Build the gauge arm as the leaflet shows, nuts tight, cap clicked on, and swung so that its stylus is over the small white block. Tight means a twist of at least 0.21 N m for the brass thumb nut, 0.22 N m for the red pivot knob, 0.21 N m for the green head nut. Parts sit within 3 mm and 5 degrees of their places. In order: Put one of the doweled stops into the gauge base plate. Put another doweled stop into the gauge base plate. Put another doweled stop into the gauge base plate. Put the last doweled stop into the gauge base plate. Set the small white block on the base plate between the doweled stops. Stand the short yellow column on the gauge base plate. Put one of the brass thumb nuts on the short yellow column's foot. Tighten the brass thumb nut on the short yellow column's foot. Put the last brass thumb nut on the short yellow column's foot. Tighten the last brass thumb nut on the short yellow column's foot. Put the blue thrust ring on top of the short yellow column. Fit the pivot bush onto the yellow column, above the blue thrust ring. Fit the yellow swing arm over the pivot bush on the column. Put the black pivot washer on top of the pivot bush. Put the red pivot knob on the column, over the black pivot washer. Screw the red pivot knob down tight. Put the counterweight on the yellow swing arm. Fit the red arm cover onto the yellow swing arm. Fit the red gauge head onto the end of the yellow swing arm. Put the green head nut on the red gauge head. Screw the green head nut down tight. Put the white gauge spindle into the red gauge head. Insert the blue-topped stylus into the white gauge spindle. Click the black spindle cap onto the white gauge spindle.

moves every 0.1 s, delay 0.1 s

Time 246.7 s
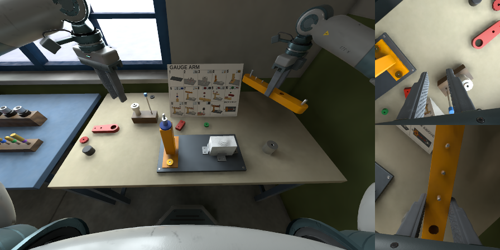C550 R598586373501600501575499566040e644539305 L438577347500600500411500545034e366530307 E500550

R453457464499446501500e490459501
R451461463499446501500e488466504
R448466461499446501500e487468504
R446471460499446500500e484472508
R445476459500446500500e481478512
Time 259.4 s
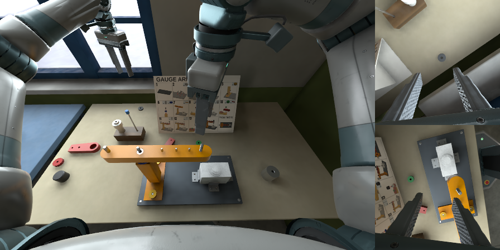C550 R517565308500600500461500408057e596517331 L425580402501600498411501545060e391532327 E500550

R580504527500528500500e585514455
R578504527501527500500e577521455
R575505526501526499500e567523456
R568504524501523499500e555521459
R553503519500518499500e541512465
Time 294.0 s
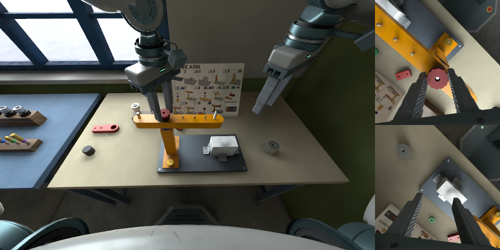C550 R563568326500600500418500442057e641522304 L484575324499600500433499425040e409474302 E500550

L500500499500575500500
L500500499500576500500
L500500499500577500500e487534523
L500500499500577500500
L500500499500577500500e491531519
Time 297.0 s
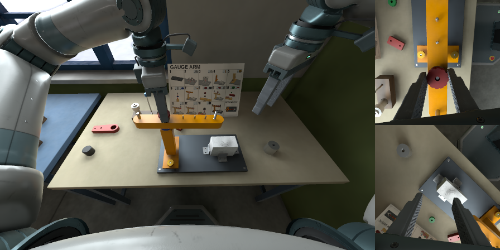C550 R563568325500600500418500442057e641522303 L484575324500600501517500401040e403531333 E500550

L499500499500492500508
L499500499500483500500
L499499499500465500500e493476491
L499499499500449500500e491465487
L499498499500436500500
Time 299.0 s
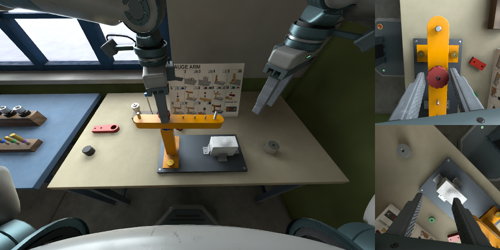C550 R563568326500600500418500442057e641523303 L484576324500600500471500596048e400498318 E500550

L499499499500424499500
L500499499501423500500
L500499499500423500500e512470481
L500499499500423500500
L499499499500423499500e514468477
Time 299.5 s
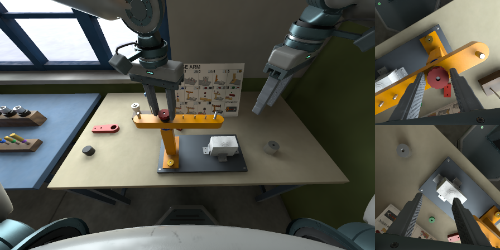C550 R563568326500600500418500442057e641522303 L484576324500600500401500512048e404483309 E500550

L499499499500424499500
L499499499500425500500
L499499499500428500500e521470476
L499499499500439500500e517477481
L499499499501454500500
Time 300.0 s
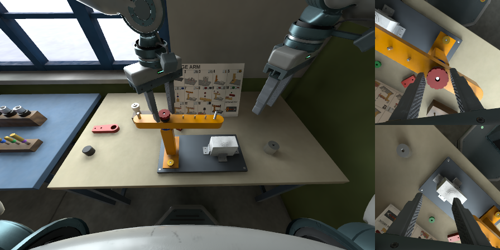C550 R563568326500600500418500442057e641523303 L484576324500600500437500422048e411471300 E500550

L499499499501471500500
hold
hold
L499499499
hold
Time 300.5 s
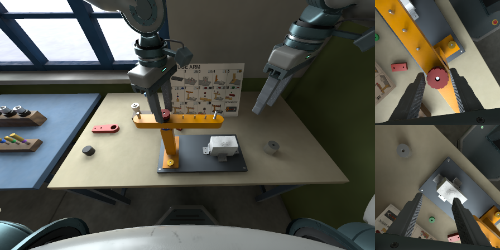C550 R563568326500600500418500442057e641522303 L484576324500600500459500409048e413468297 E500550

hold
L499499499500507499490
L499499499500517499500
L499500499500535500500
L499500499500551500500
L499500499500564500500
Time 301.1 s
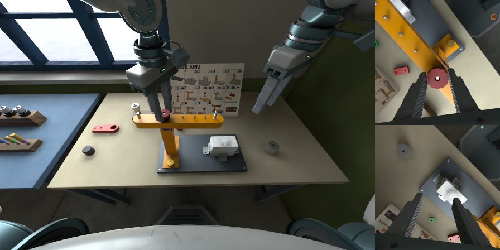C550 R563568326500600500418500442057e641522304 L484575324500600500439500420040e410473301 E500550

L499500499500572500497e480534527
L499500499500575500500
L500500499500576500500e485534525
L500500499500576500500
L500500499500577500500e489533522
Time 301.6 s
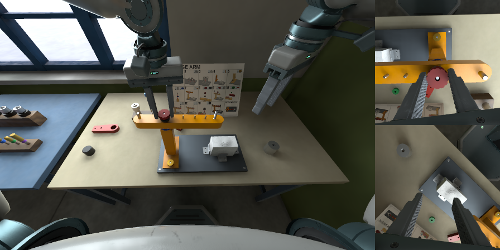C550 R563568326500600500418500442057e641523303 L484576324500600500400500506040e403486310 E500550

L500500499500577500500
L500500499500577500500e492532519
L500500499500577500500
L500500499500576500500e495530517
L500500499500576500500
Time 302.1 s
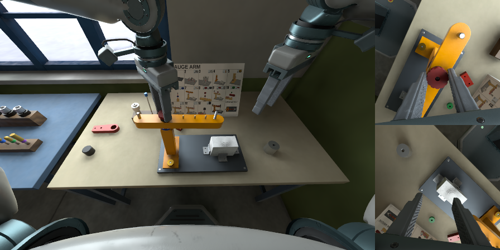C550 R563568326500600500418500442057e641522303 L484575324500600500448500585040e400495316 E500550

L500500499500576500500
L500500498500577500500e498530516
L500500498500577500500
L500500498500577500500e500528514
L500500498500577500500
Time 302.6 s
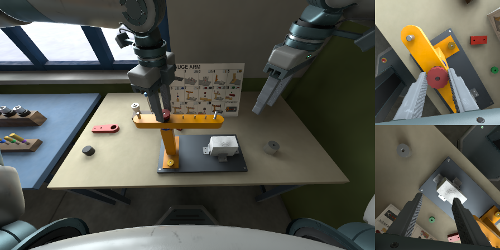C550 R563568326500600500418500442057e641522303 L484576324500600501548500588040e399507322 E500550

L500500498500577500500e502526512
L500500498500577500500
L500500498500577500500
L500500498500577500500e505529512
L500500498499576500500
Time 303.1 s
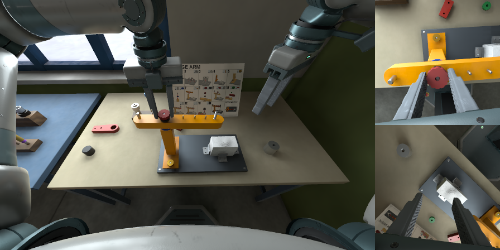C550 R563568325500600500418500442057e641522303 L484576324500600501600500490040e400519328 E500550

L499500498500576500500e505527510
L499500498500574500500
L499500498500570500500
L499500498500557500500e506520507
L499500498500542500500
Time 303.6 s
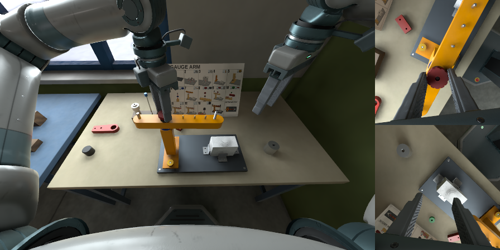C550 R563568325500600500418500442057e641522303 L484576324500600500544500410040e402529332 E500550

L499500498500525500500
hold
hold
hold
hold
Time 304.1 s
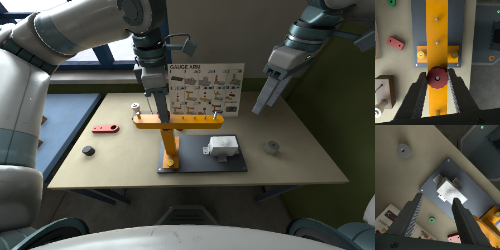C550 R563568325500600500418500442057e641523303 L484576324500600500517500401040e402531333 E500550

L499500498500492500508
L499500498500482500500
L499500498500464500500e496489496
L499499499500449500500
L499499499500436500500e494479492
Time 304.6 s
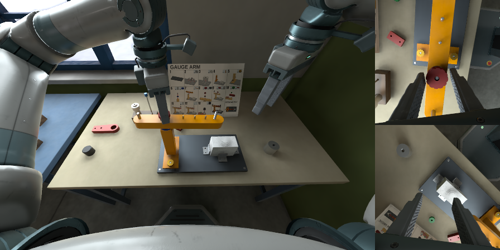C550 R563568325500600500418500442057e641523303 L484576324500600500532500405048e402530332 E500550

L499499499500429500500
L499499499500425500500e494476490
L500499499500424499500
L499499499500423499500e495475489
L499499499500423499500
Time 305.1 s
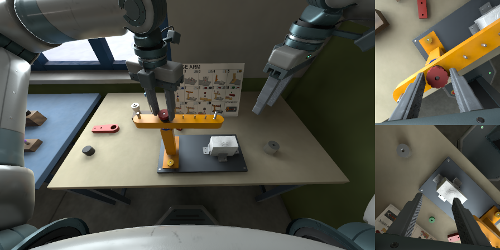C550 R563568326500600500418500442057e641522303 L484576324500600500598500481048e400518328 E500550

L499499499500423500500e497474489
L500499499500424500500
L500499499500424500500e499474488
L500499499500424500500
L499499499500423500500e499473486
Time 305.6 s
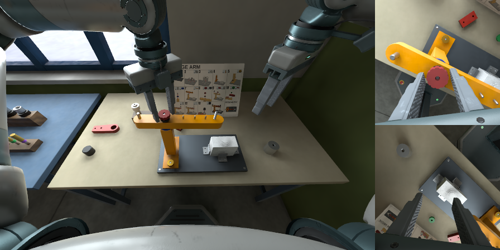C550 R563568326500600500418500442057e641523303 L484576324500600500565500576048e399508323 E500550

L499499499500423500500
L499499499500423499500
L499499499500423499500e502474485
L499499499500424499500
L499499499500424500500e506471483
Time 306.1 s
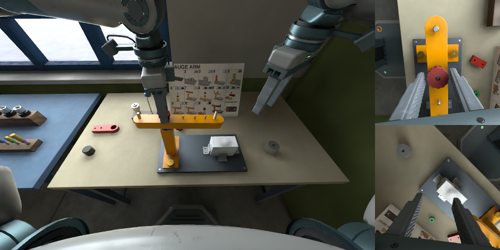C550 R563568326500600500418500442057e641522303 L484576324500600500465500594048e400497317 E500550

L499499498500424500500
L499499499500423500500e509470482
L500499499500423500500
L500499499500423500500e512469480
L499499499500423500500
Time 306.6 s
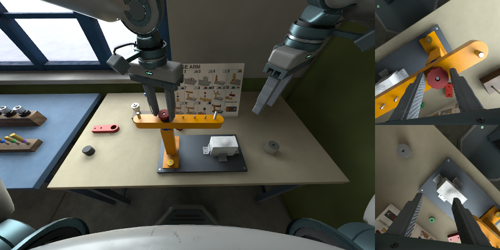C550 R563568326500600500418500442057e641522303 L484576324500600500404500526048e402487312 E500550

L499498499500424500500e515469477
L499498499500426499500
L499499499500430499500e518470477
L499499499500443500500
L499499499500459500500
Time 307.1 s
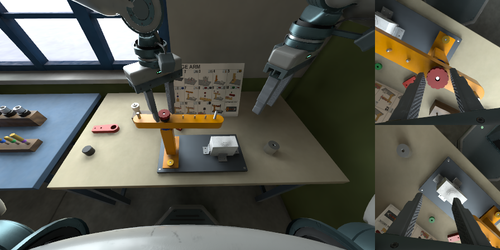C550 R563568326500600500418500442057e641522303 L484576324500600500435500424048e410473301 E500550

L499499499500476500500
hold
hold
hold
hold
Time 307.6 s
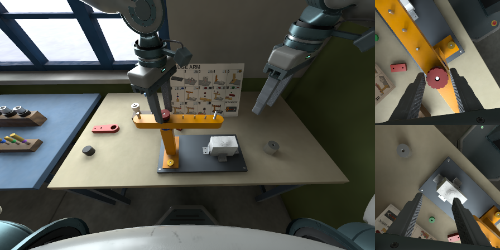C550 R563568326500600500418500442057e641523303 L484576324500600500459500409048e412470299 E500550

L500499499501508500490
L500499499501518500500
L499500499500535500500
L499500499500551500500e484524520
L499500499500564500500
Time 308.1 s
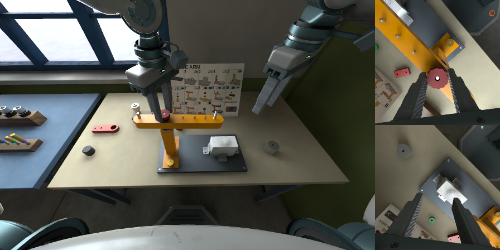C550 R563568326500600500418500442057e641523303 L484576324500600500433500425040e409474302 E500550

L499500499500572500500
L499500499500575500497e483534525
L499500499500576500500
L500500499500577500500e488533522
L500500499500577500500
